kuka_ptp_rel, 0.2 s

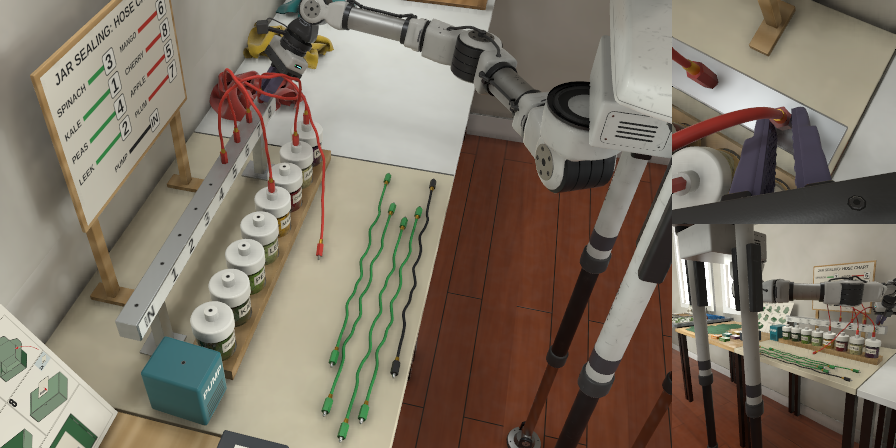R joints 63 88 -83 58 111 -68 -49, 894 -287 999, 47 37 -80, 64 -77 1, 13. Torso joints 684. Base. Camera 381 1006 1896, 19 -70 -69, -97 -26 0

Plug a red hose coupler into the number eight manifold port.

PTP_REL {A1 -0.37, A2 -0.47, A3 0.36, A4 -0.94, A5 0.33, A6 -0.43, A7 -1.07}
GRIP(0.4)
